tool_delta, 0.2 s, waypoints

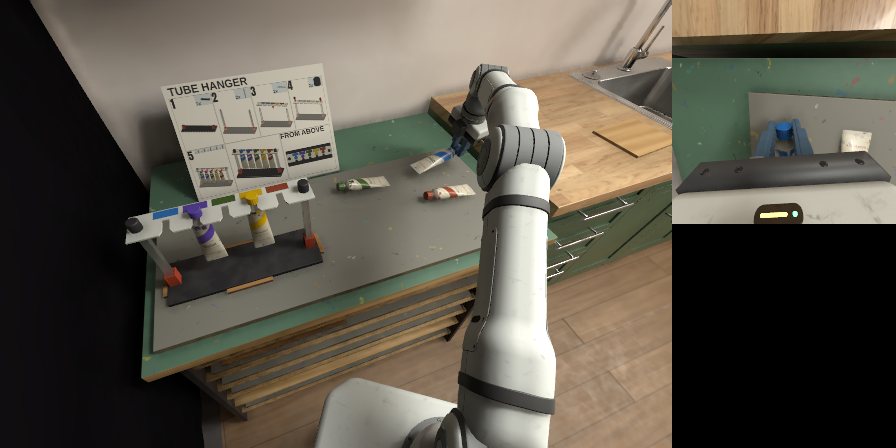R 361 550 773, 2 98 20, 44 17 -88, 22. Base. Head 14 49. Camera 624, 0 75 66, 100 0 0

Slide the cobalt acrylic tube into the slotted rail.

R438489416505512500479 B499500500
